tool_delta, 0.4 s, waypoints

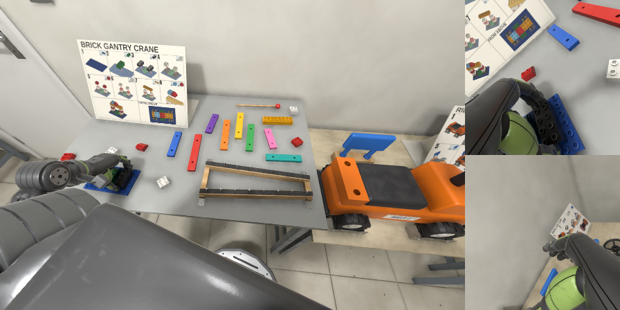R 409 83 206, -16 49 86, 99 5 16, 96, tips 15 -12 123, 21 106 124, 4 106 125, -13 107 122, -28 104 102. L -368 533 288, -1 100 1, -16 1 -99, 58, tips 15 -9 124, 24 -82 125, 7 -82 125, -10 -42 56, -22 -42 51. Base. Head 23 54. Camera 1362, 0 81 58, 100 0 0

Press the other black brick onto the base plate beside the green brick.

R500500500 L500499503500500500493t500501500i500499500m500499500r500501500l501501501 B500500500
